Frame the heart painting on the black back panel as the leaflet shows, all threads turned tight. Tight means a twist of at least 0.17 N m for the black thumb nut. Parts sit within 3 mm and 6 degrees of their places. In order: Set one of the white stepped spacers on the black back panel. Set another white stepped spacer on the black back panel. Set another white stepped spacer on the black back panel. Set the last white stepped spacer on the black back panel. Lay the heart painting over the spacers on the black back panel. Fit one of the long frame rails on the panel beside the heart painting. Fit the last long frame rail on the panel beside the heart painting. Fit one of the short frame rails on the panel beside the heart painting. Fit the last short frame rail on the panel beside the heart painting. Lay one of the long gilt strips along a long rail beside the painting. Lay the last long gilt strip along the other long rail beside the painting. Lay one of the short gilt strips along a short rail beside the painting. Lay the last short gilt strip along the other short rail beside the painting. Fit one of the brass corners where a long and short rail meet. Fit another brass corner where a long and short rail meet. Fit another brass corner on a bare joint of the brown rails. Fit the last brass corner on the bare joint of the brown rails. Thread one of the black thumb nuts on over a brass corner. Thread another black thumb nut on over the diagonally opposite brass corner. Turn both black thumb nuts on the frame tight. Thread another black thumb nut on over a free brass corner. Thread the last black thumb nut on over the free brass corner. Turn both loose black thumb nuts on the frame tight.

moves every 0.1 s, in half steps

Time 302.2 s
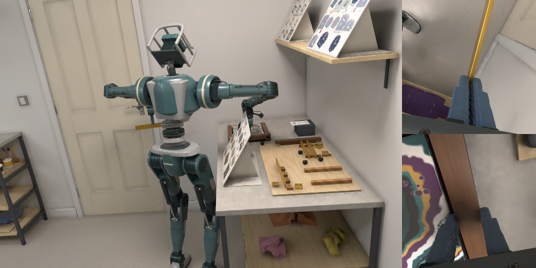C519 R564687737499600500493500400029e587599673 L397671814500600500487500599004e344593764

hold
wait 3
R502500499499500503500
R502496499
R500494500500500504500
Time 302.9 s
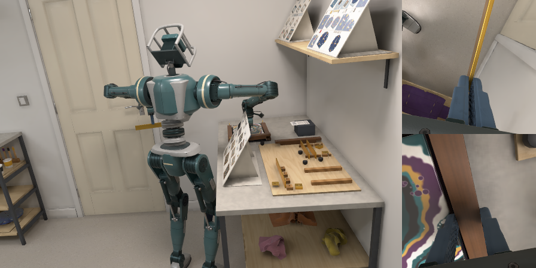C519 R564686736498600500493499400029e587599673 L397671814500600500487500599004e344593764

R500490500498500505500
R500490500498500505500
R498490501
R498492501499500503500
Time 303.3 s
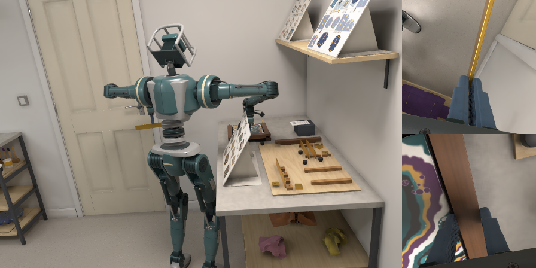C519 R564685737495600499493499400029e587598672 L397671814500600500487500599004e345593764

R498494501499500503500
hold
hold
hold
R502498499503500501500
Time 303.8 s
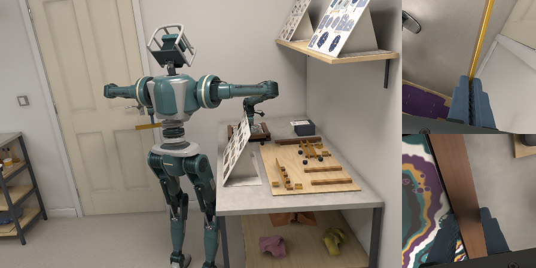C519 R564684737494600499493498400029e587598672 L397671814500600500487500599004e344593764

R501498497504500503500
R501500497504500503500
R500504500504500503500
R500506500
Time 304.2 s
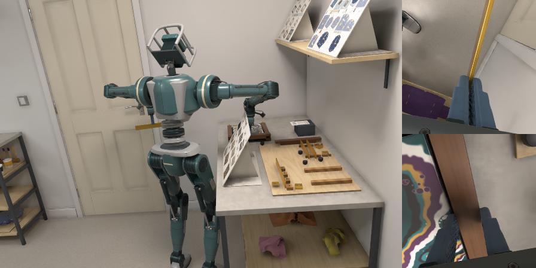C519 R564685736492600502493501400029e587598670 L397671814500600500487500599004e344593764

R500508500
R499508498
R499510498
R500508500497500499500
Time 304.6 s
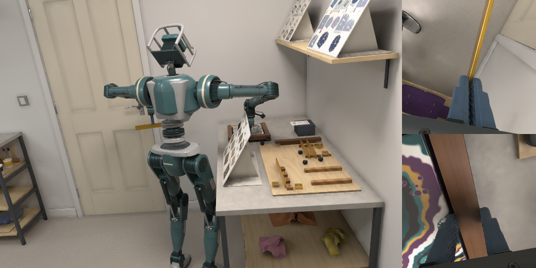C519 R564686736492600502493501400029e587599671 L397671814500600500487500599004e344593764

R500506500495500498500
R498504501495500498500
R500504500496500497500
R500502500
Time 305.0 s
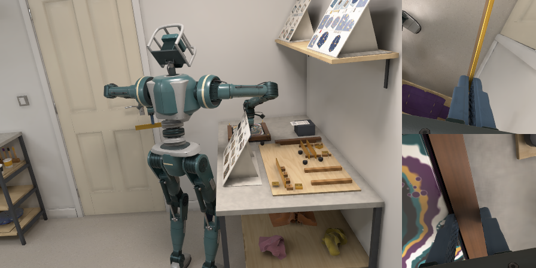C519 R564687736493600499493498400029e587600673 L397671814500600500487500599004e344593764

hold
hold
R500500500500500500510
R500500500500500500509
hold
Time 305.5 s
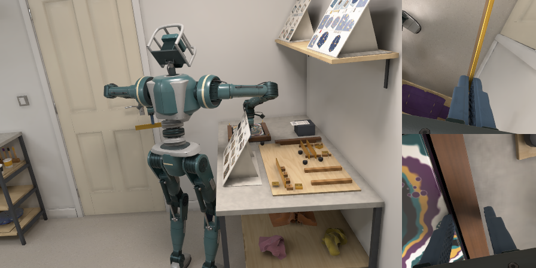C519 R564687736494600499493498400039e587600673 L397671814500600500487500599004e344593764

hold
hold
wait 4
R511480496
R527462487499500498504
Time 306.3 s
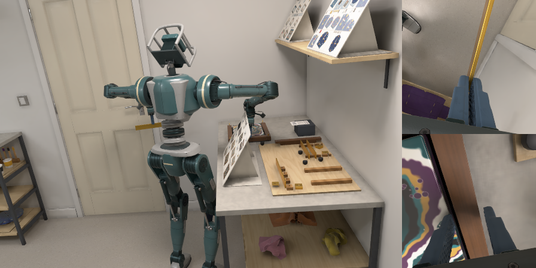C519 R565685736494600498493498400039e587599672 L397671814500600500487500599004e344593764

R561460474
R592470459499500498500
R614482449501500497500
R620492448501500497500
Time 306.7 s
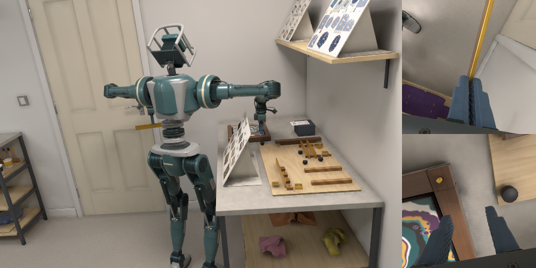C519 R585679727495600499493498400042e587596660 L397671814500600500487500599004e344593764

R622498447500500496500
R622500445e497492470
R622500445500500496500e496490477
R623500446500500496500
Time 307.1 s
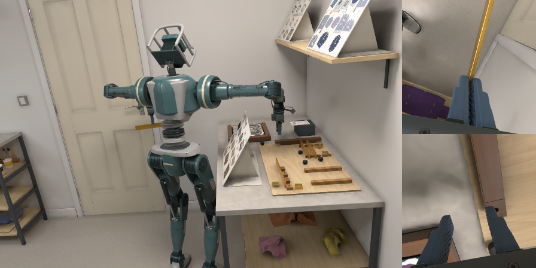C519 R611679715497600499493498400042e586595653 L397671814500600500487500599004e344593764

R619500446500500496500
R610500451500500496500
R586500462
R557502476
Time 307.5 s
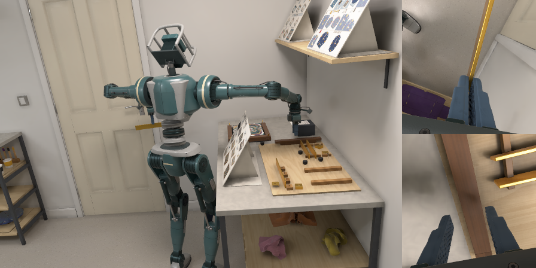C519 R631679706499600499493499400042e586596654 L397671814500600500487500599004e344593764

R528500489
hold
hold
R500500500
R500502500
